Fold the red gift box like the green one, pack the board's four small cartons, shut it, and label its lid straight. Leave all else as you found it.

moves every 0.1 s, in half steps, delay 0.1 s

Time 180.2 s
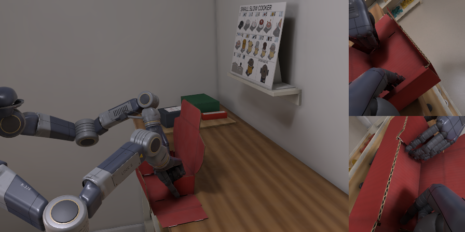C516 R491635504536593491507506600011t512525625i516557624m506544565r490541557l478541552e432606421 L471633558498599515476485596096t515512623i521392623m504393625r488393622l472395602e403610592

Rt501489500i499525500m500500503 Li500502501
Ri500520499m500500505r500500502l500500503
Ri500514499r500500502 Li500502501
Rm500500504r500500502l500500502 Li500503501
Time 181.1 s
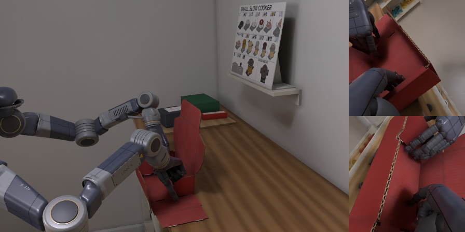C516 R491634504536593492508506600046t515508624i515593625m506544574r490540566l479539560e433605421 L471633557498599515476485596096t515512623i521393624m504393625r488393622l472395602e403610592

R500438498501498504500i500495500e512462499
R498432492506498509500i500496500e510466499
R493430473516494523500i500497500
R487426448532486543500
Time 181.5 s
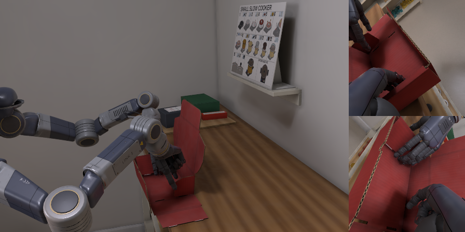C516 R490621503531595496506503600043t515508624i515587625m506544574r490540566l479539560e434598420 L471633558498599515476485596096t515512623i521394624m504393625r488393622l472395602e403610592

R475440434537492546500
R462464431526506537500
R447494431510522524500 Lm497495501
R433518432495536514500e441532424
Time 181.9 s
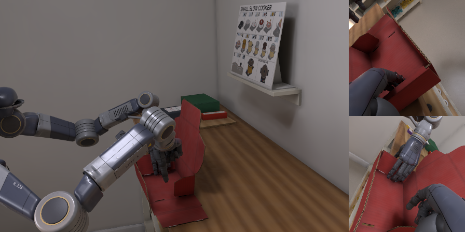C516 R484610492505599516505484599042t515508624i515585625m506544574r490540566l479539560e431601415 L471633557498599515476485596096t515512623i521394624m504394625r488393622l472395602e403610592

R427530434487542507500e433528422
R425534434484544504500e428526430 Li500503500
R440548449484538504500e438528450 Li500504501m498494501
R463564470485528506500e456528474 Li500504501
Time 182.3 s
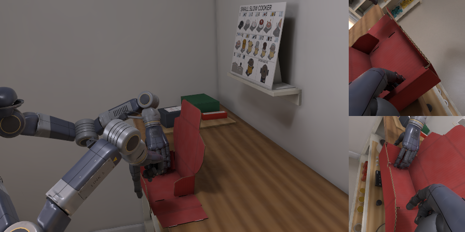C516 R468616477503600509535491593042t515508624i515585625m506544574r490540566l479539560e417608398 L471633557498599515476485596096t515512623i521395624m504394625r488393622l472395602e403610592

R498558490489514507500e484518496 Li500506502
R530532503495504503500e511500510 Li499507502
R549512512496496501500 Li499508502
R555500521498490500500 Li499508502m498493500
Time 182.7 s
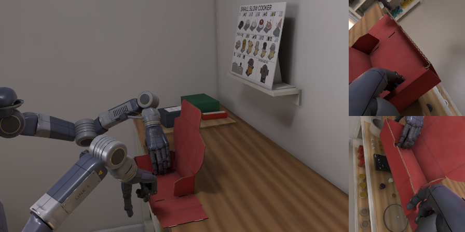C516 R468627473500600501547499588042t515508624i515585625m506544574r490540566l479539560e414610397 L471633557498599515476485596096t515512623i521397625m504394625r488393622l472395602e403610592

R554494532500488500500
R546494542500488500500 Li500507501m498492500
R536496551500486498500i499502500 Li500506501
R525496556500486498500
